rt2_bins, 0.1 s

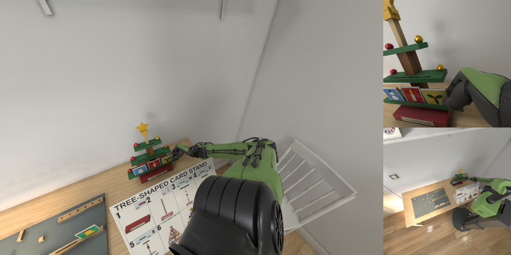R 441 -449 100, 49 53 -69, 80 -59 12, 0, tips 15 41 124, 16 55 125, 7 46 63, -10 43 56. Base. Head -60 39. Camera 92 -75 735, 39 -68 -63, -87 -50 0

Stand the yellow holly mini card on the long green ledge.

0 128 127 128 128 128 128 255 128 128 128 128 128 128 128 128 128 128 128 128 128 128 128 128 128
